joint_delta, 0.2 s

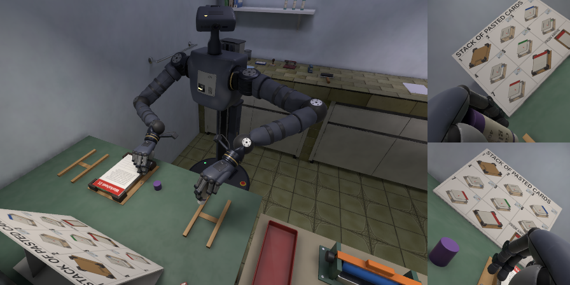R joints 51 23 -74 100 -7 -50 68, 608 44 864, 52 24 -82, 74 35 57, 13, tips 15 33 125, 24 61 125, 6 61 125, -10 40 66, -21 39 59. L joints 76 81 -88 111 35 -27 56, 589 368 943, 43 -6 -90, -89 12 -44, 23, tips 15 -28 124, 24 -65 125, 6 -67 125, -10 -43 56, -22 -41 51. Torso joints 646. Base. Camera 918 661 1506, -63 -48 -61, -61 79 1

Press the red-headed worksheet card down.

R497509502508501502500501t500500500m500500500r500500500l500500500 L500500500500500499500485t501489497i499504499m501505498r500500500l500500500 B500500500
